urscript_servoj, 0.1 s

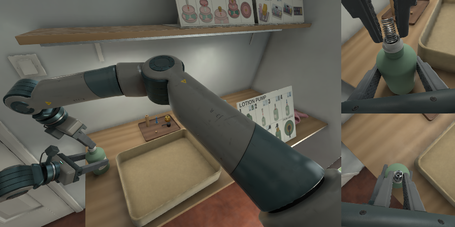R joints 104 -17 -98 72 -87 92 -54, 574 205 168, 22 -18 -96, -62 -78 0, 21. L joints 70 68 -92 129 -142 29 -141, 580 198 65, 58 -58 -57, -71 -71 0, 71. Torso joints 625. Head -14 36. Camera 140 -18 586, 78 -20 -59, -24 -97 0
servoj([1.8105, -0.2926, -1.7138, 1.2498, -1.5203, 1.6117, -0.9492]) # right
rq_move(214) # right
servoj([1.2161, 1.1810, -1.6082, 2.2435, -2.4727, 0.4994, -2.4523]) # left
rq_move(113) # left
set_torso([0.625])
set_head([-0.2436, 0.6272])

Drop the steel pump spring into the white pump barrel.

servoj([1.7824, -0.2510, -1.6728, 1.2334, -1.4793, 1.5929, -0.9987]) # right
rq_move(198) # right
servoj([1.2168, 1.1792, -1.6092, 2.2416, -2.4700, 0.4999, -2.4527]) # left
rq_move(134) # left
set_head([-0.2409, 0.6274])
